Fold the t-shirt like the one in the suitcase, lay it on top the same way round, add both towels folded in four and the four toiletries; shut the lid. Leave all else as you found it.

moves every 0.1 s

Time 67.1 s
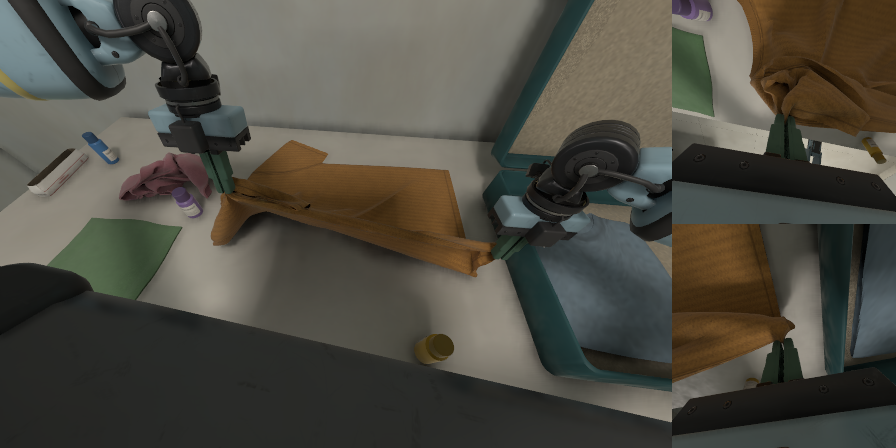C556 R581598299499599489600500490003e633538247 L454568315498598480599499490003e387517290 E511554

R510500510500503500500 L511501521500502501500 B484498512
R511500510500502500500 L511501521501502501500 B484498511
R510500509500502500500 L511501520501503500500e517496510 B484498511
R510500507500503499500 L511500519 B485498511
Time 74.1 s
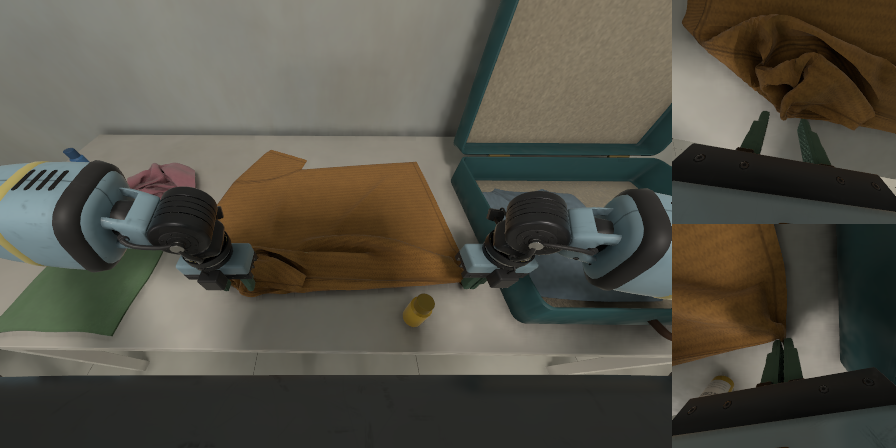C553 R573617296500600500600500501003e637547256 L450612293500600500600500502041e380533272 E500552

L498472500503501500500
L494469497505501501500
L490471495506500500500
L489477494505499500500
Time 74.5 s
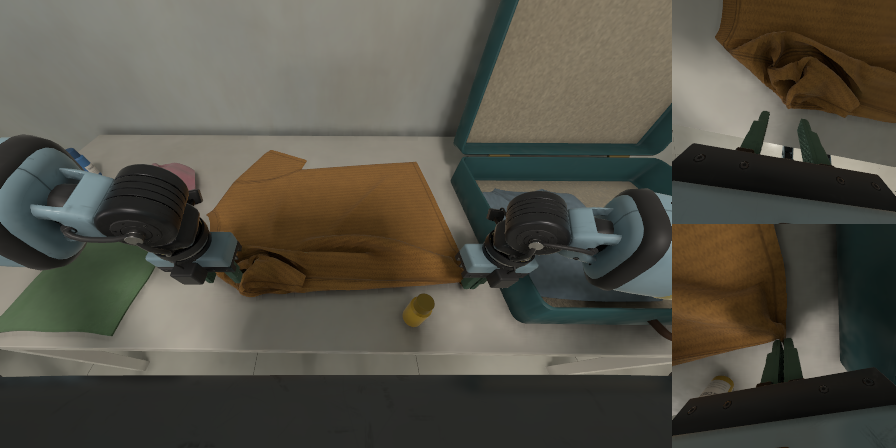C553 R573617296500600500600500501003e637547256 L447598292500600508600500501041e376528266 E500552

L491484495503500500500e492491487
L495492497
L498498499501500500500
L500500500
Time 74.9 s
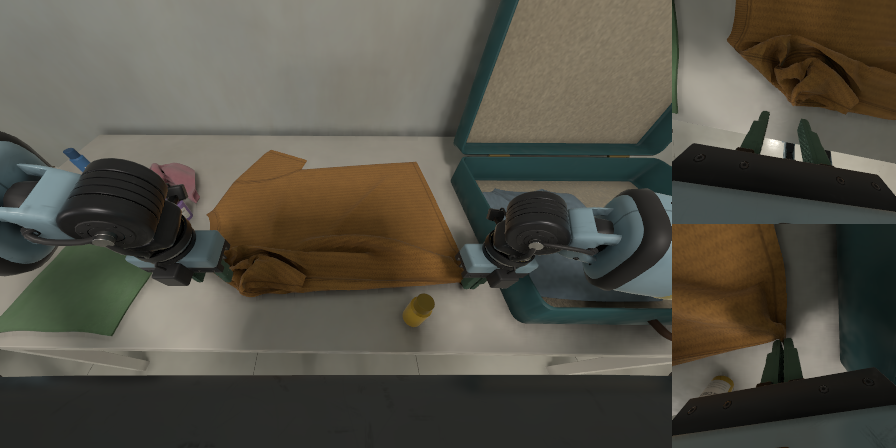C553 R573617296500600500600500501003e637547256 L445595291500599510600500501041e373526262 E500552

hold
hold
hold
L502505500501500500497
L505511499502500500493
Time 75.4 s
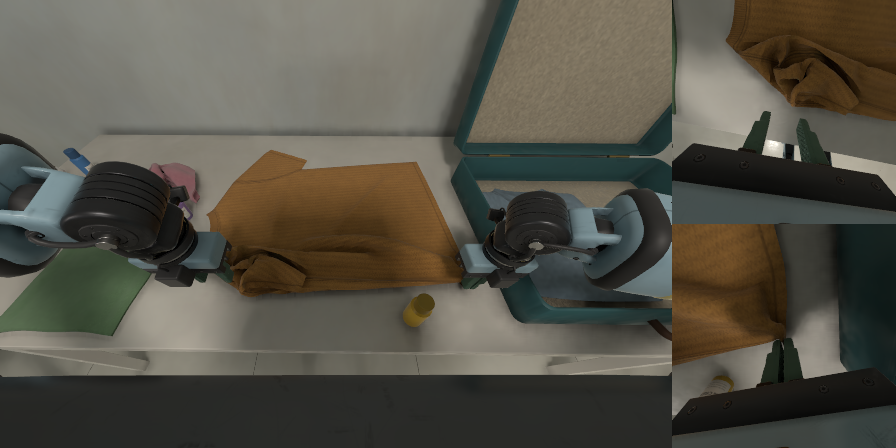C553 R573617296500600500600500501003e637547256 L446596291500599511600500501038e373526263 E500552

L507518499503500500500
L507522500504500500495
L506525501505500500500
L505525501505500500500
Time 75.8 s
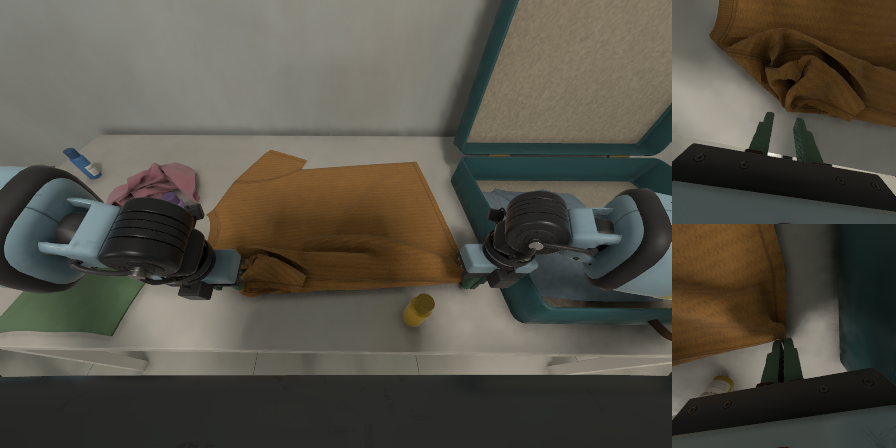C553 R573617296500600500600500501003e637547256 L448605291499599516600500501029e376531267 E500552

L503525502
L502524502e503509506
L501520502501500500500
L501514501
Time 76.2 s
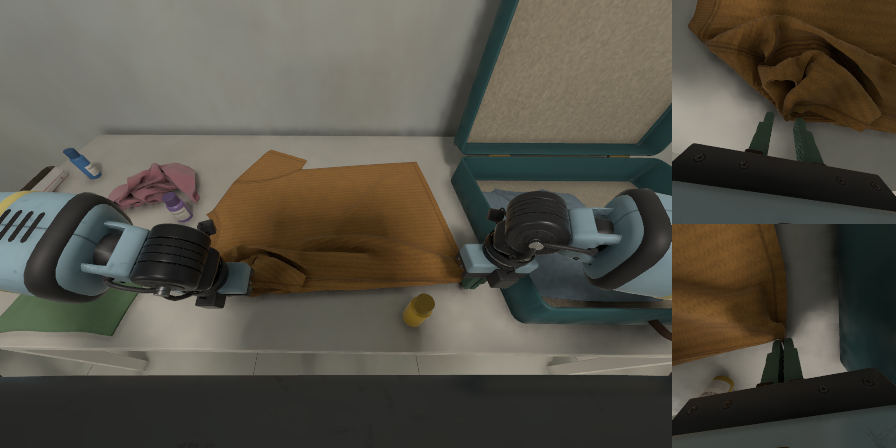C553 R573617296500600500600500501003e637547256 L449615292499598519600501501029e378536270 E500552

L500507501
hold
L500500500
hold
L500500500500500500471
hold
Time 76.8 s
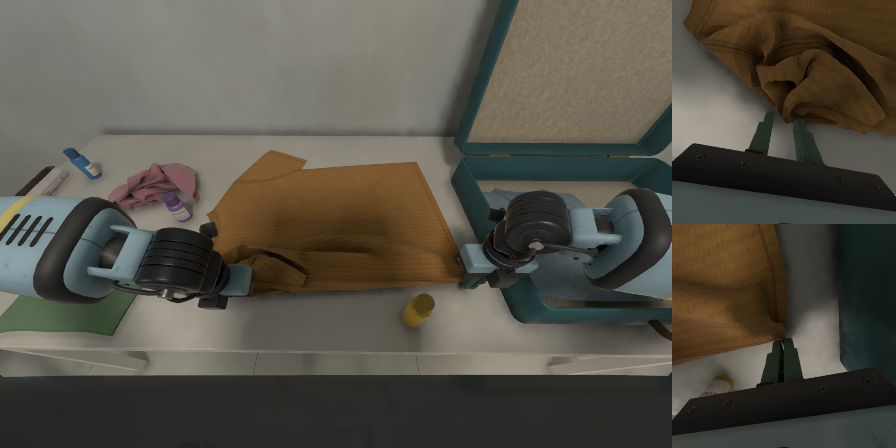C553 R573617296500600500600500501003e637547256 L449617292499598520600501501029e378537270 E500552

hold
hold
hold
hold
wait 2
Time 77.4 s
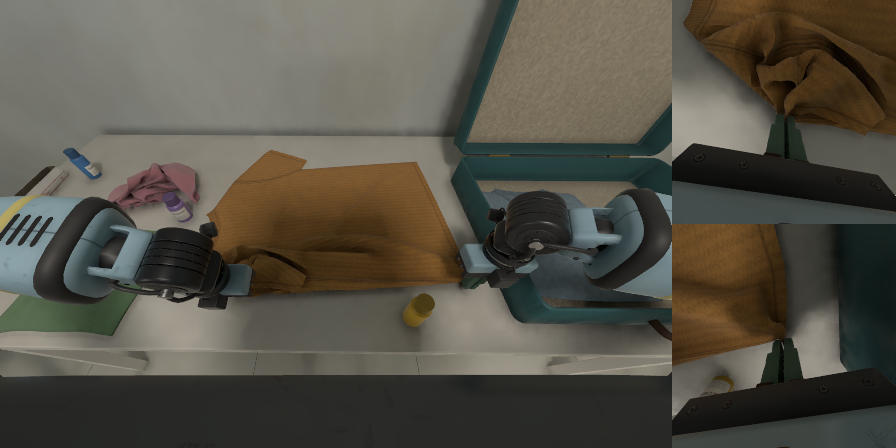C553 R573617296500600500600500501003e637547256 L449617292499598520600501501003e378537270 E500552

L501496495497500499500
L503492490494500499500
L504487485491500500500
L505484481488500500500
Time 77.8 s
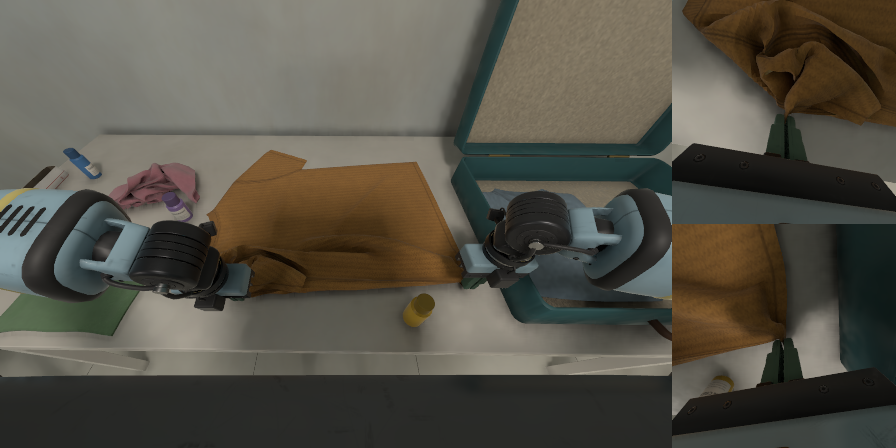C553 R573617296500600500600500501003e637547256 L450613288500599512600500501003e378535270 E500552

L505482480486500500500
L505483480487500500500
L504486484489500500500
L503490487492500500500
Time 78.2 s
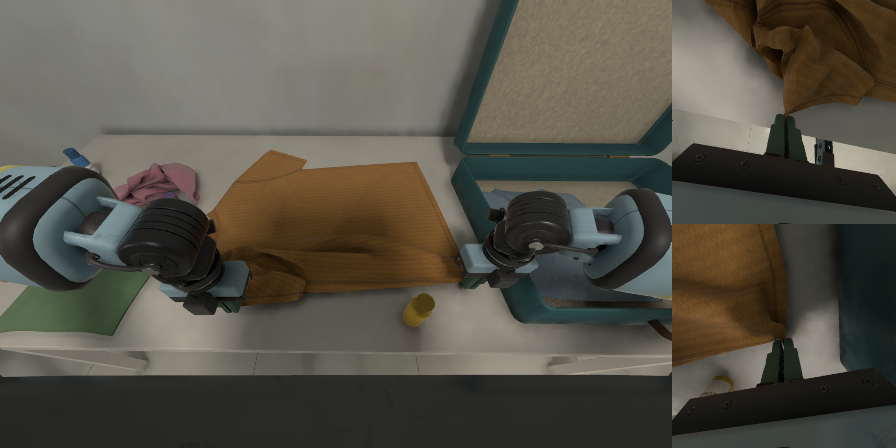C553 R573617296500600500600500501003e637547256 L453606280501600494600499502003e379532270 E500552

L502495493496500500500
hold
L500500500
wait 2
R500498499 L501498497498500500500
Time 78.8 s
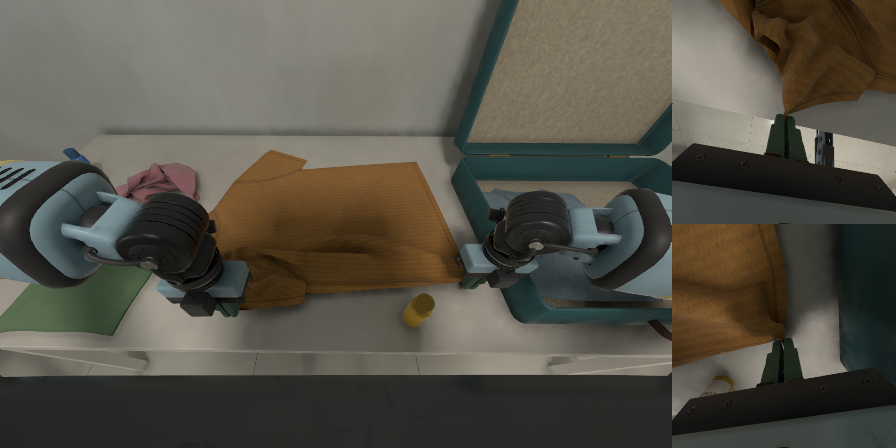C553 R573617296500600500600500501003e637547256 L453605278501600490600499502003e379531271 E500552

R501497499 L502496492495500500500
R501494499 L504494486492500500500e503495503
R501492499e501494499 L506491482489500500500
R501491500 L506489479487500501500
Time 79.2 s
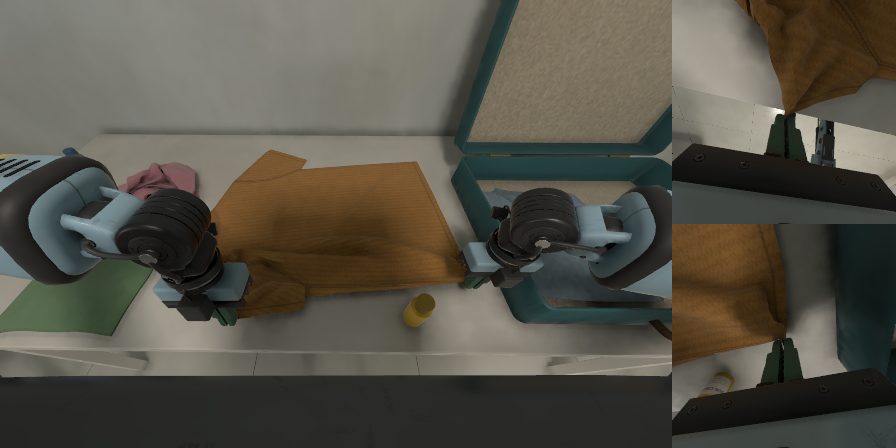C553 R573615296500600500600500501003e638546255 L455602273501598479600500502003e381529272 E500552

R500492500 L506489479487500501500
R501493499 L506490480487500500500
R501492500 L506488480486500500500
R501492500 L505488479485500500500
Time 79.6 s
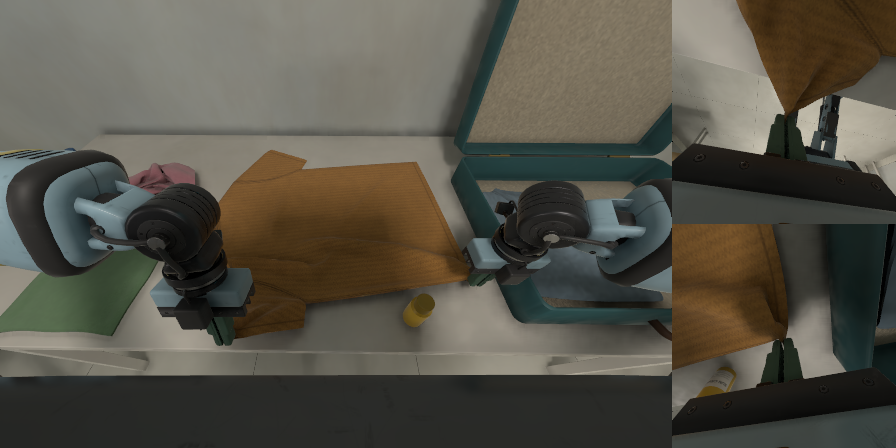C553 R574612296500600500600500501003e638544254 L458597264500592461600500502003e383530274 E500552

R501492501 L505488480486500500500
R501493501 L504489483488500500500
R501495501 L503492488491500500500
L501495493494500500500
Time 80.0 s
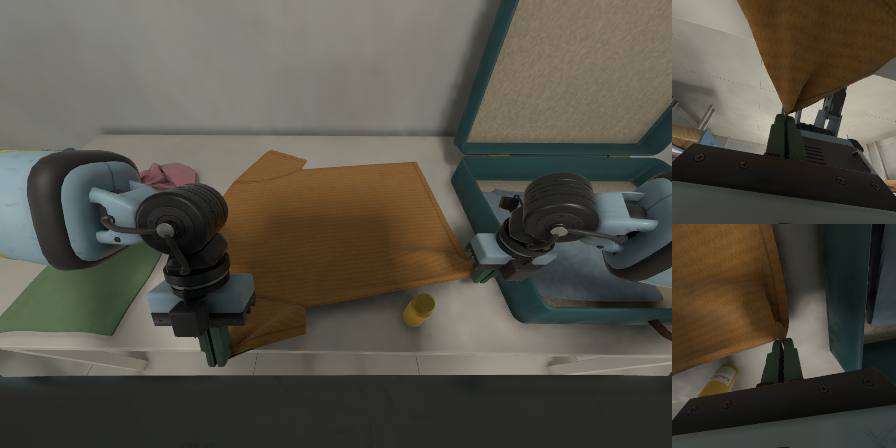C553 R574609296500600500600500501003e638543254 L459593257501584446600500502003e384531275 E500552

hold
hold
hold
hold
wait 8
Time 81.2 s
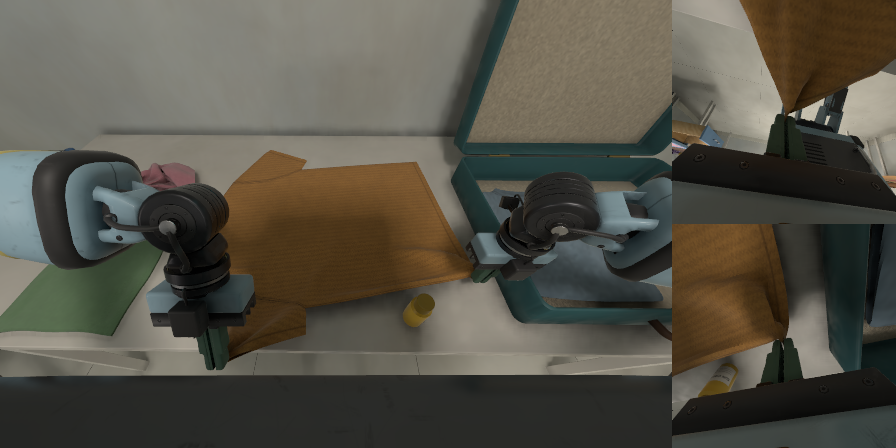C553 R574609296500600500600500501003e638543254 L460592256501582443600500502003e384531275 E500552

R501497503499500500500 L499495504501500500500
R502494506 L498489509503500500500e498490497
R502491509498500500500 L497483515504500500500e498485496
R502489510496500500500 L497480520505500500500
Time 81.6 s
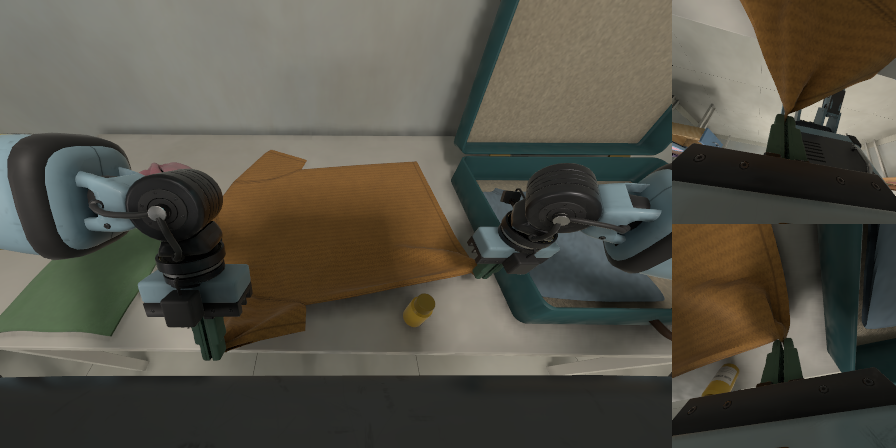C553 R575606298500600498600500501003e638543255 L459588259501584446600500502003e384527274 E500552

R502488512496500500500 L496479523506500500500
R502490512496500500500 L496481523506501500500
R502492512497500500500 L496483524505500500500
R501493513497500500500 L497486525505500500500
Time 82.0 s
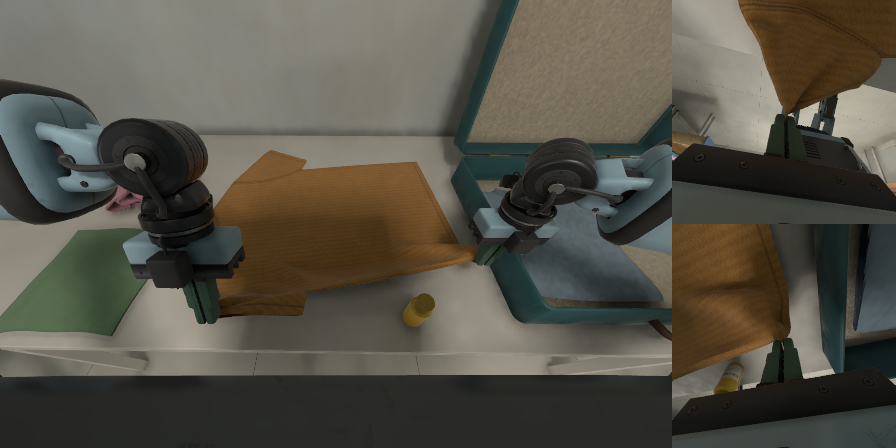C553 R576602303500600492600500501003e635541259 L457579269501589454600500502003e383523273 E500552

R501494513497500500500 L496488526506500500500e503491499
R500495513496500500500 L496490527506500501500e503491500
R500496513497500500500 L497491528505500500500e503494501
R499497514497500500500 L497491530505500500500e504495502
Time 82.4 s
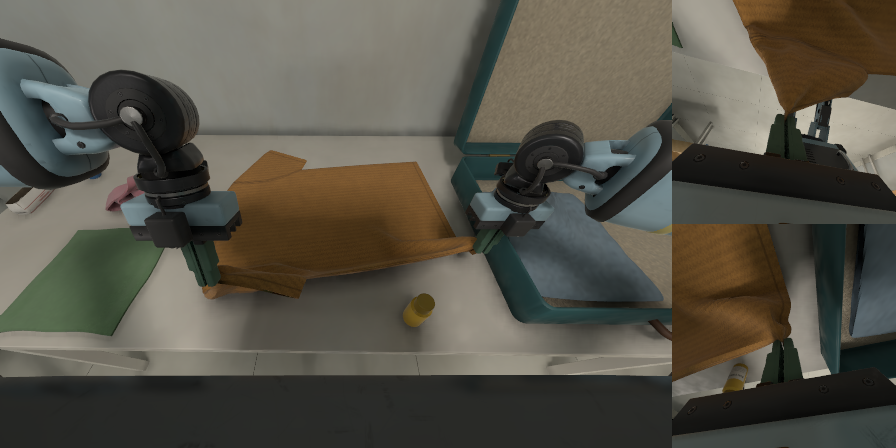C553 R576600309500599487600500501003e632541264 L455575281501592461600500502003e384520272 E500552

R498497514497500500500 L497492531505500500500e507495504
R498497514497500500500 L497494531505500500500e507495504
R498498514497500500500 L497496531505500500500
R498499514497500500500 L497497531505500500500
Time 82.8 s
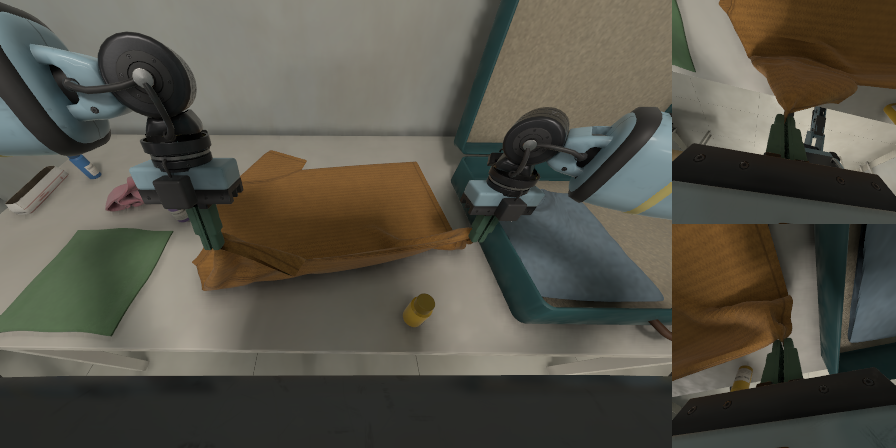C553 R575599315500598483600500501003e628540269 L454572294501594467600500502003e386518274 E500552

R498499513497500500500 L498499531504501500500
R498501512497500500500 L497502530503500501500
R499502513497500500500 L497504530503500501500
R499502513497500500500 L497505530
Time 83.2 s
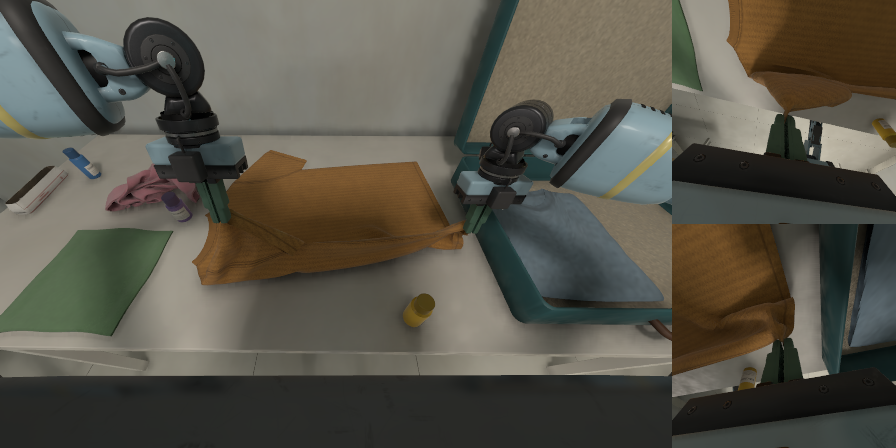C553 R574599321500598478600500501003e623541274 L453572308500596472600500501003e390519277 E500552

R499503512497500500500 L497507530502500500500e510503508
R498504512497500500500 L497509530e510502507
R498505512498500500500 L497510530502500500500
R499506511498500500500 L497511529502500500500
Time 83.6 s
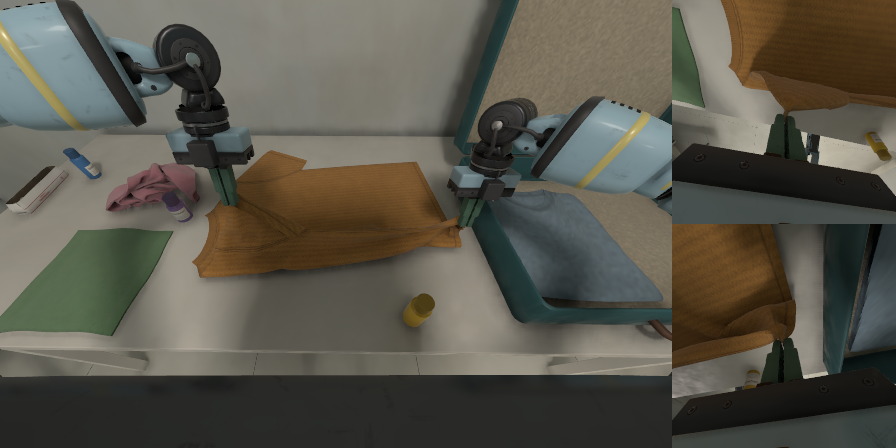C553 R573601326500596474600500501003e618542278 L451576321500596474600500501003e395521281 E500552

R499505511497500500500 L497511527502500500500
R499505511497500500500 L497512525502500500500
R499506511497500500500 L497514524502500500500
R499507510497500500500 L497517524502500500500
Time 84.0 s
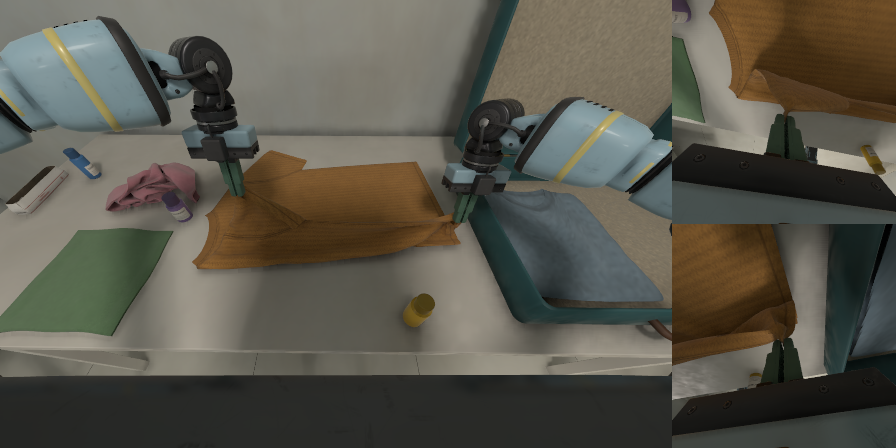C553 R573603331500595469600500501003e613543282 L450581332501597476600500501003e401525285 E500552

R499507510497500500500 L498520524502500500500
R499507509497500500500 L498522523502500500500
R499508509497500500500 L498523521502500500500
R499509508497500500500 L498524519503500500500
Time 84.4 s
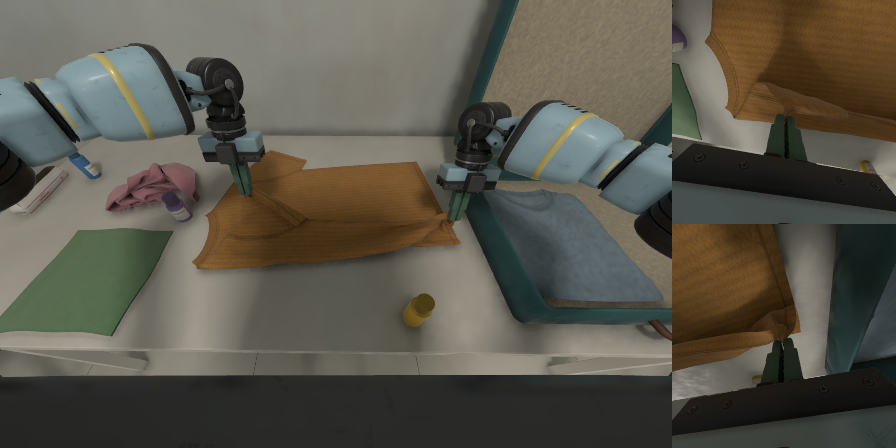C553 R572606334500594465600500501003e607545286 L449589341501597478600500501003e406531289 E500552

R499509507496500500500 L498525517
R499509507496499500500 L499525516e515510506
R499509506496500499500 L499526515e516512506
R500510505496500499500 L499526513
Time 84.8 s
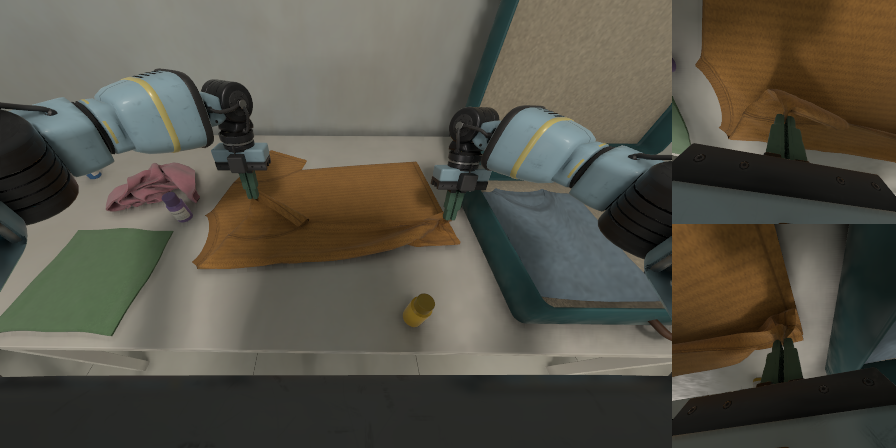C553 R572610338500591459600500502003e600548289 L448601349501598480600500501003e413536292 E500552

R500510505496500500500 L499528511
R499510505496500500500 L499527511
R499508503496500500500 L499523508
R499506501 L499516505
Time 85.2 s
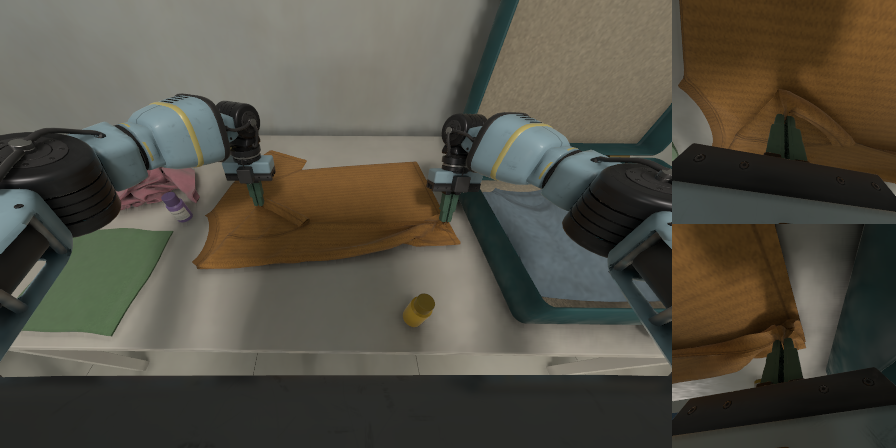C553 R572614340501588453600500502003e592551292 L447612353501598480600500501003e419544294 E500552

R500503501499500500500 L500508502
L500503501
R500500500
hold
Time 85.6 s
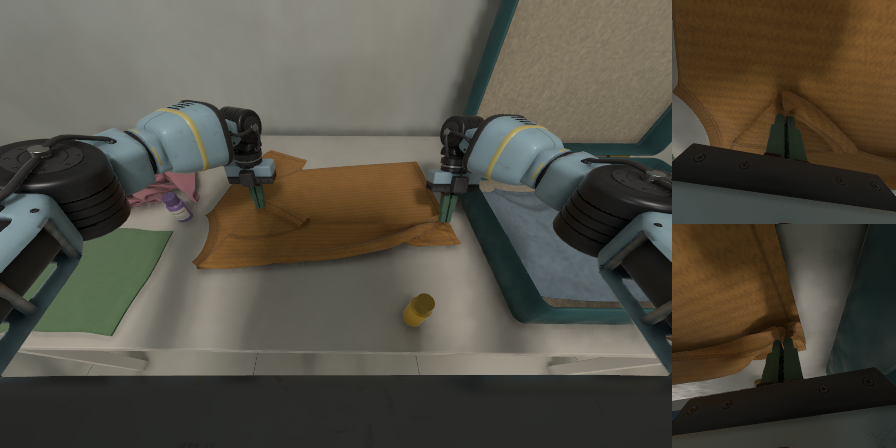C553 R572615340501588452600500502003e590552293 L447614354501598480600500501003e420545294 E500552

hold
hold
R500498498501500500500 L500494494
R501495496502500500500 L501488488
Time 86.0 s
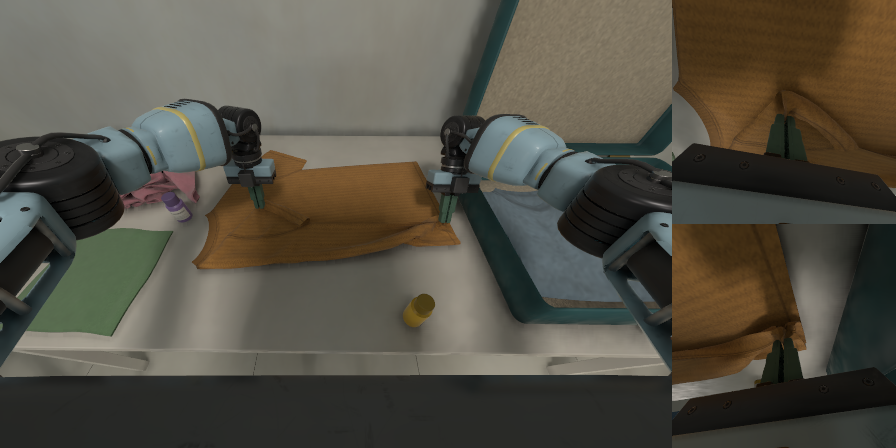C553 R572615340501588453600500502003e591551292 L447613353501598480600500501003e419544293 E500552

R501492493503500500500 L502480482499500500500
R501490490504500500500 L503475477
R501489489505500500500e526488490 L502474474498500500500
R502489488505500500500 L502474473
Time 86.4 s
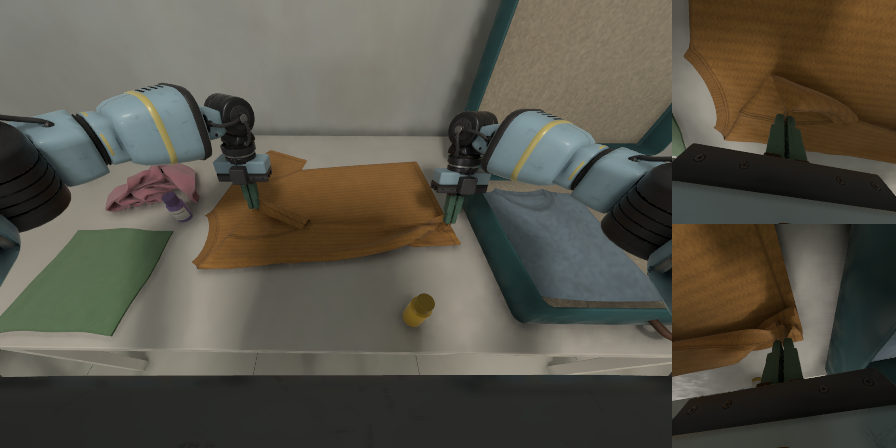C553 R572610335501591459600500502003e601548289 L448603342500598479600500501003e408537290 E500552

R501490488504500500500 L503475473498500500500
R502491489504500500500 L503475473497500500500
R502491489504500500500 L503475472e486483492
R502491488504500500500 L503475472498500500500
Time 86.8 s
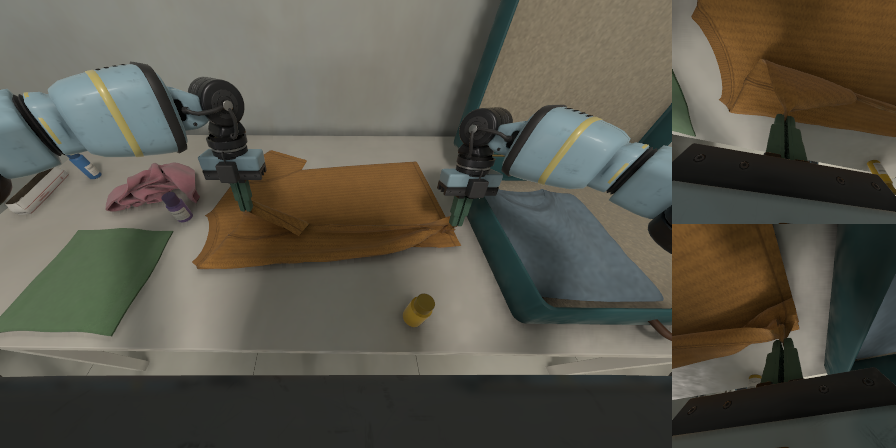C553 R573607330501594465600500502003e610545284 L450592330500597476600500501003e400530286 E500552

R501490488505500500500 L503474472498500500500
R501490488505500500500 L503473472498500500500
R501489487504500500500 L502473472498500500500
R502490486504500500500 L503473471498500500500
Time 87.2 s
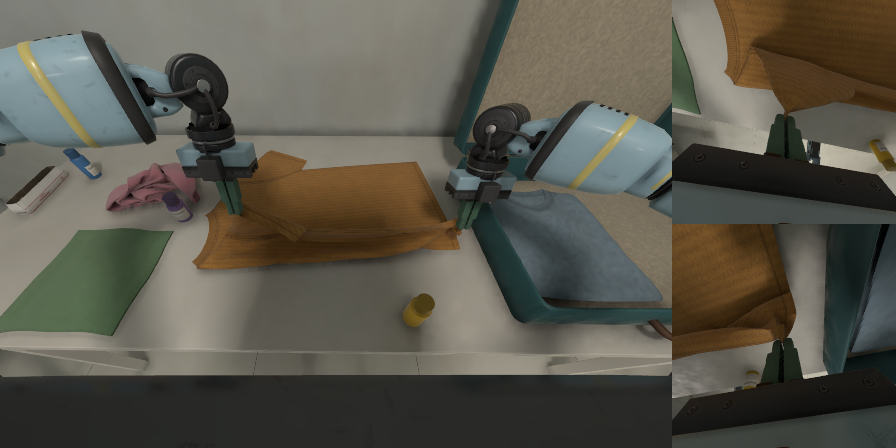C553 R573602325501596472600500502003e618542279 L451581318500597474600500501003e394524282 E500552

R502491487505500500500 L503474471498500500500
R502492487505500500500 L503477471497500500500e491487490
R502494486504500500500 L503483470e492489491
R501496485504500500500 L503489469498500500500e491493491
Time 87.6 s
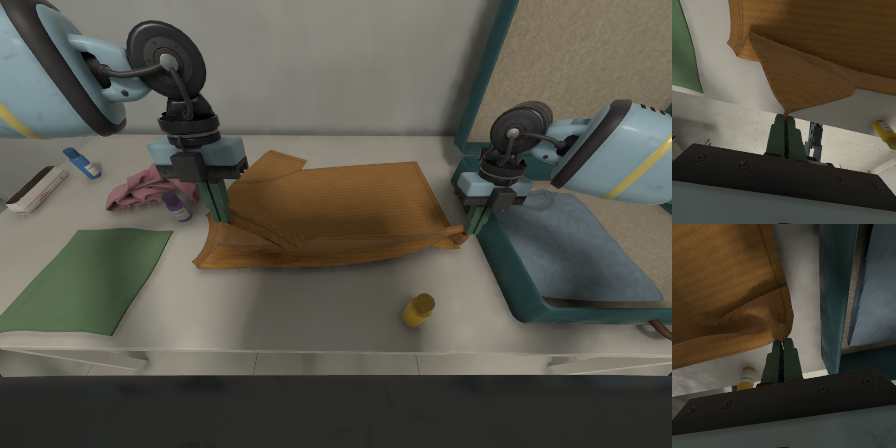C553 R574599319501598479600500502003e624541273 L453572305500596472600500501003e390519277 E500552

R500498485504500500500 L504495467496500500500e492497493
R501501484504500500500 L504501465493500500500e493501495
R501502484504500500500 L504505463492500500500e494503496
R500504483503500500500 L503508462491500500500e493505496
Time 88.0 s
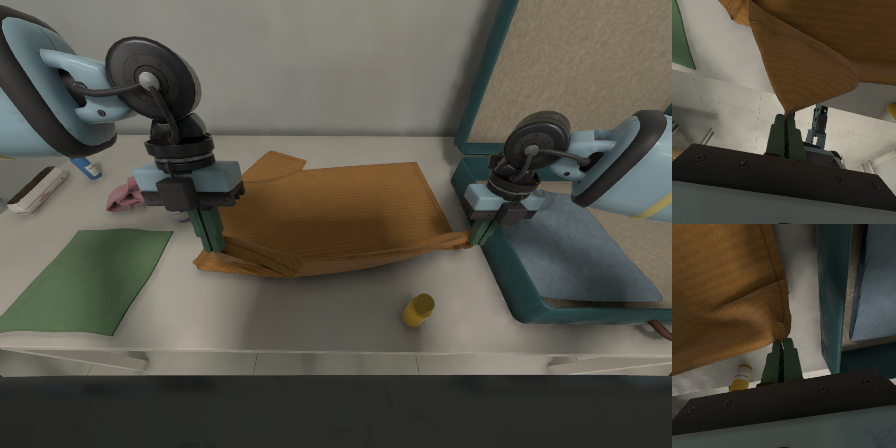C553 R574599312500599485600500502003e629540267 L454573290500593463600501501003e387519274 E500552

R500504483503500500500 L503509462491500500500e494506497
R500504484504500500500 L504510463492500500500e495507498
R500506484504500500500 L504513465493500500500e494508498
R500506484504501500500 L504513467493500499500e497507499
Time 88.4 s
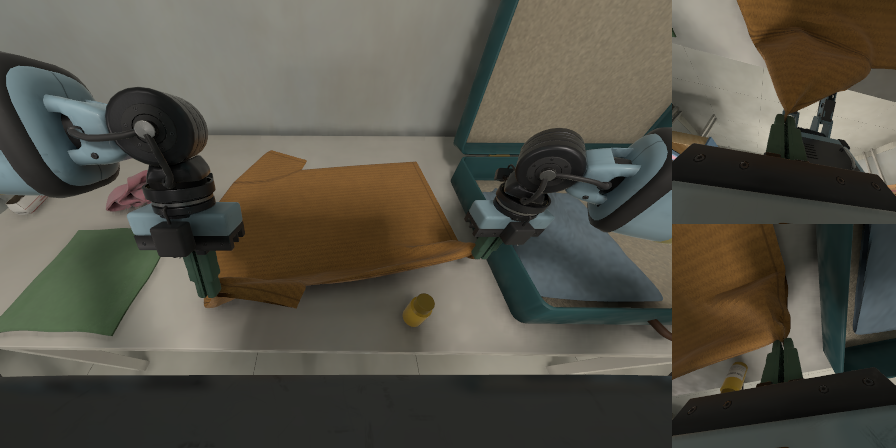C553 R574601305500600491600500502003e634541262 L456578274500588453600500501003e384522273 E500552

R500508485504500500500 L503516469494500499500e496509499
R500510486504500500500 L503520470495500500500
R500512487504500500500 L503522471496500500500
R500512487504500500500 L503523473496500500500
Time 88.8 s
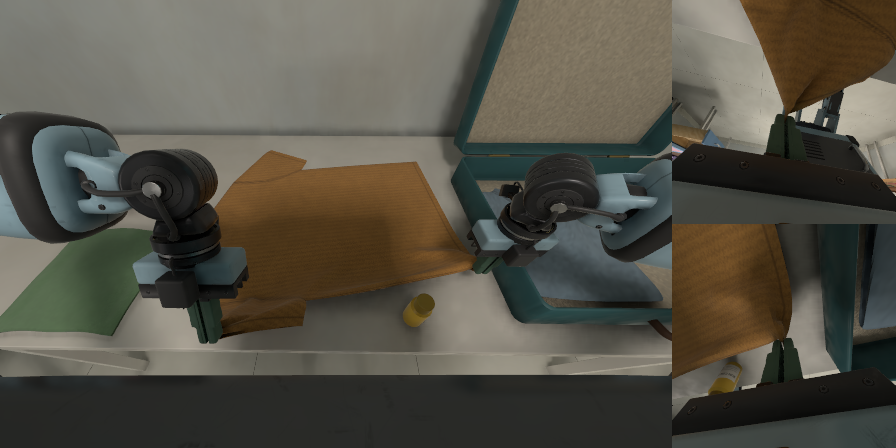C553 R574606299500600497600500502003e637542256 L458587261500585447600500501003e383527274 E500552

R500511490503500500500 L502521478496500500500
R500508493502500500500 L501516485
R499505496 L501508493499500500500
hold
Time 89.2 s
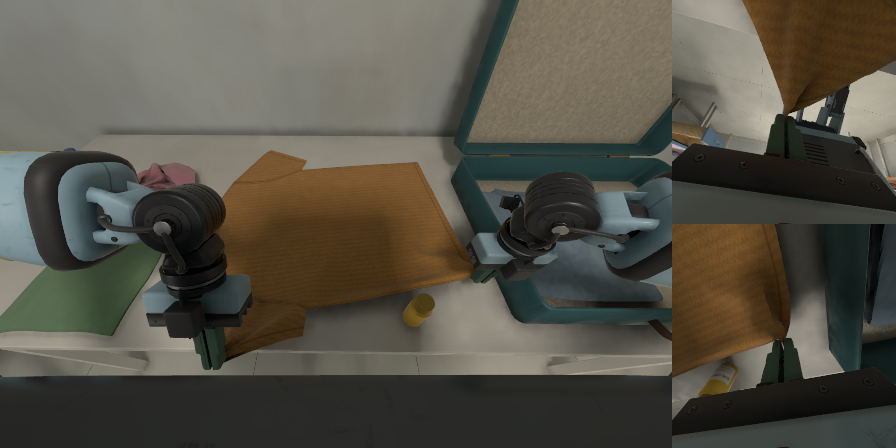C553 R574609296500600500600500502003e638544254 L458592256500583444600500501003e384531275 E500552

L500500500
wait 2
R500499502 L500499504
R500499505499500500500 L499497510502500500500e499493499
R501498509497500500500 L498495519503500500500
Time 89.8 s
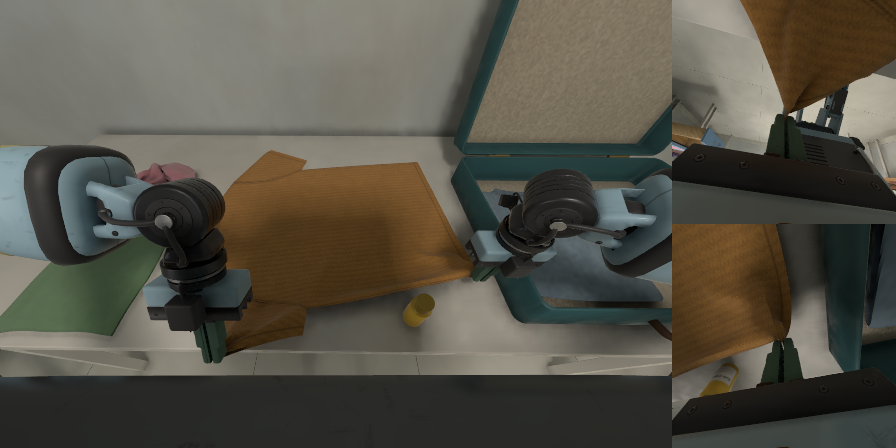C553 R574608297500600498600500502003e638544254 L458591259500584445600500501003e384530275 E500552

R501497512495500500500 L497494526505499500500
R500496514495500500500 L497493530505500500500
R500497515495500500500 L496494531506500500500
R500498515495500500500 L497495531506500500500e502493501
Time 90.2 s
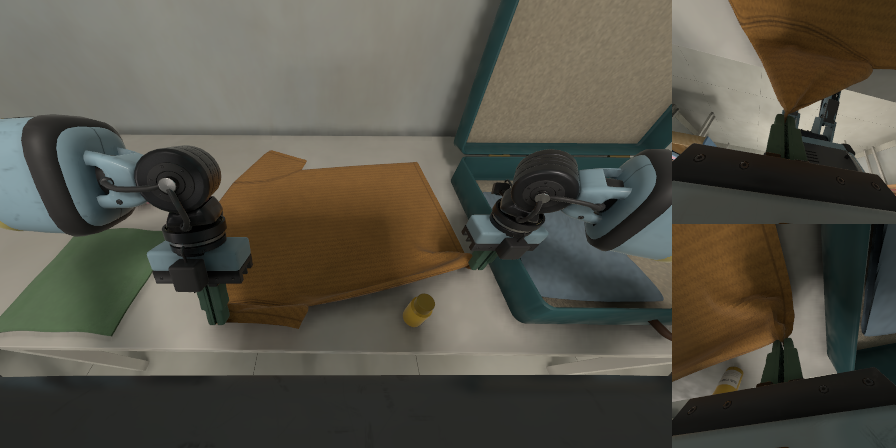C553 R574607303500600491600500502003e635543260 L456589272501588452600500502003e384528274 E500552

R500498515495500500500 L497495531506500500500e502493501
R500498515494500500500 L497496532505500500500e503495502
R500499516494500500500 L497497532505500500500e504497503
R500499516495500500500e488498515 L497498531506500500500e504497503
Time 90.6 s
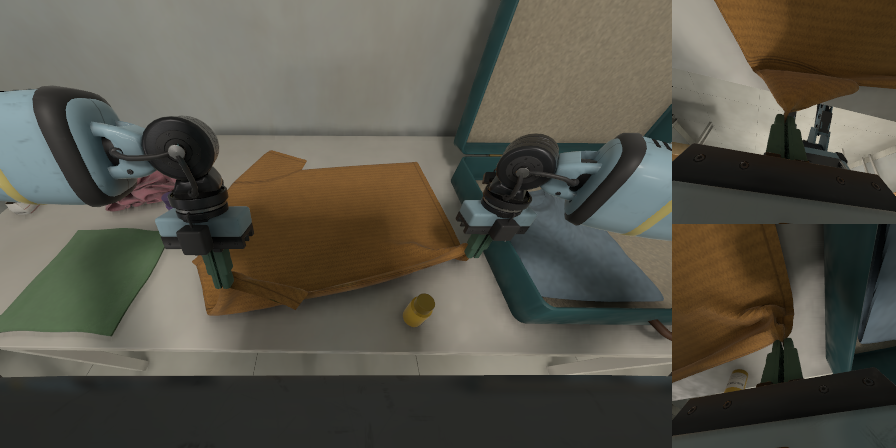C553 R574606310500598482600500502003e630543266 L455587285501591459600500502003e385526275 E500552

R500499516495500500500e488497515 L497498531506500500500e504497504
R500499516495500500500 L497499532506500500500e505498504
R500500516495500500500 L496500532506500500500e507499505
R499499516495500500500 L497499532506500500500
